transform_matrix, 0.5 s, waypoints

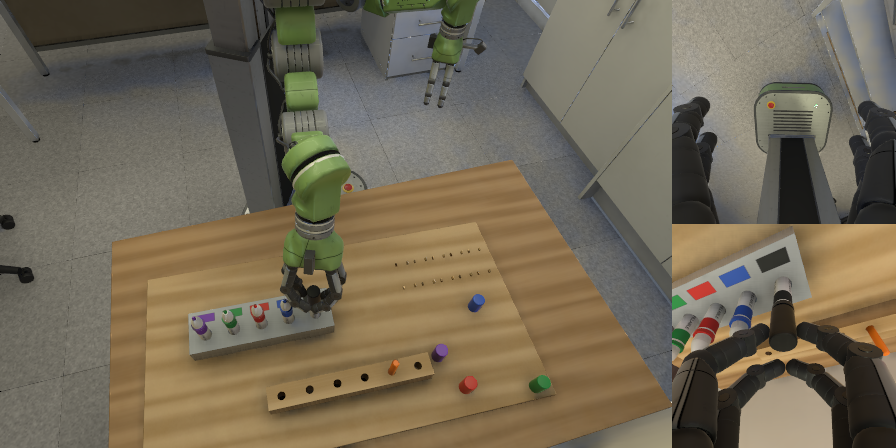R 250 -659 147, 6 -36 -93, 99 14 1, 22, tips 18 -20 147, 18 19 147, -18 9 143, -18 -7 143. L 384 59 79, 0 0 -100, 0 -100 0, 126, tips 18 74 147, 18 -74 147, -18 -74 147, -18 74 147. Base. Camera 354 -933 831, -13 53 -84, 96 26 2
right matrix: -0.123 0.991 0.060 0.250 0.921 0.137 -0.365 -0.659 -0.370 0.011 -0.929 0.147; gripper: 0.022; thumb: 0.018 -0.020 0.147; index: 0.018 0.019 0.147; middle: -0.018 0.009 0.143; ring: -0.018 -0.007 0.143
left matrix: 1.000 0.000 -0.002 0.384 0.000 -1.000 0.001 0.059 -0.002 -0.001 -1.000 0.079; gripper: 0.126; thumb: 0.018 0.074 0.147; index: 0.018 -0.074 0.147; middle: -0.018 -0.074 0.147; ring: -0.018 0.074 0.147
base: 0.000 0.000 0.000

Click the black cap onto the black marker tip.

right matrix: -0.123 0.991 0.060 0.250 0.921 0.137 -0.365 -0.660 -0.369 0.011 -0.929 0.171; gripper: 0.016; thumb: 0.018 -0.016 0.146; index: 0.018 0.015 0.146; middle: -0.018 0.015 0.146; ring: -0.018 -0.013 0.146
left matrix: 1.000 0.000 0.000 0.384 0.000 -1.000 0.001 0.059 0.000 -0.001 -1.000 0.079
